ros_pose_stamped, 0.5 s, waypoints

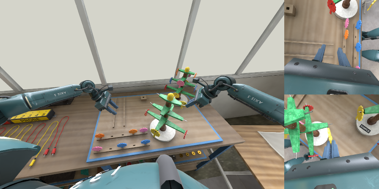R 555 -167 208, 14 44 -89, 94 -34 -1, 3. L 462 263 165, 11 -52 -85, -98 -21 0, 40. Base. Camera 113 18 617, 75 16 -64, 21 -98 0
right_pose: {position: {x: 0.5553, y: -0.1668, z: 0.2080}, orientation: {x: -0.795, y: -0.558, z: -0.192, w: 0.144}}
right_gripper: {position: 0.0033}
left_pose: {position: {x: 0.4623, y: 0.2631, z: 0.1651}, orientation: {x: 0.747, y: -0.604, z: 0.215, w: 0.173}}
left_gripper: {position: 0.0396}
base: {forward: 0.0000, left: 0.0000, turn_left: 0.000}

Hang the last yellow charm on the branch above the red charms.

right_pose: {position: {x: 0.5988, y: -0.1309, z: 0.1640}, orientation: {x: -0.812, y: -0.525, z: -0.213, w: 0.140}}
right_gripper: {position: 0.0000}
left_pose: {position: {x: 0.4618, y: 0.2635, z: 0.1656}, orientation: {x: 0.747, y: -0.604, z: 0.215, w: 0.173}}
base: {forward: -0.0003, left: 0.0006, turn_left: -0.001}
